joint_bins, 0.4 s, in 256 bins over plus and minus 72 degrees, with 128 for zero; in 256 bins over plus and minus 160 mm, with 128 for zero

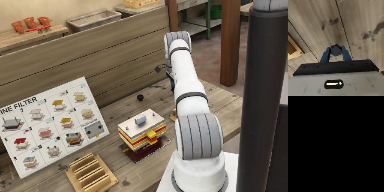R joints 67 69 53 0 59 -107, 343 -664 40, 0 0 -100, 65 -76 0, 37. Torso joints 565. Base. Camera -66 512 771, 39 -76 -52, -91 -38 -14

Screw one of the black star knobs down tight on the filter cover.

124 106 163 128 121 110 64 128 128 128 128
